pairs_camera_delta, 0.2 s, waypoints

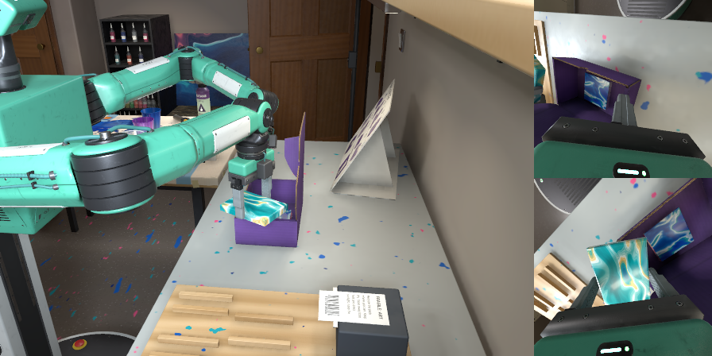R -30 60 1011, 2 91 41, 58 -35 74, 89. L -21 -10 1260, -4 100 -6, 11 6 99, 0. Base. Camera 598, -2 -91 -41

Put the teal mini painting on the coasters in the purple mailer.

R: position x=+14 y=-18 z=+39 rotation rx=-0.2 ry=-9.1 rz=-4.3 grip=-11 | L: position x=+0 y=+5 z=+3 rotation rx=+0.3 ry=-0.1 rz=+0.1 grip=+1 | base forward=+0 left=+0 turn_left=+0.0
